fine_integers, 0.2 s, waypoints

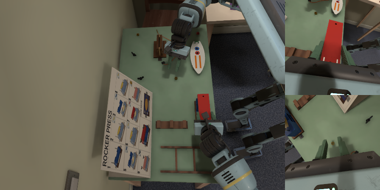R 502 -228 122, 25 38 -89, 84 -55 0, 31. L 411 39 112, -15 -78 -61, -98 18 1, 50. Base. Camera 617 366 1093, 5 -44 -90, -98 14 -12
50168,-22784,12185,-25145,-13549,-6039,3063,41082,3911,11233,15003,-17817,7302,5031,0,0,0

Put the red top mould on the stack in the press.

53882,-31942,11577,-25642,-11336,-7673,3062,40996,3526,10878,15006,-17796,7349,4049,35,-51,4
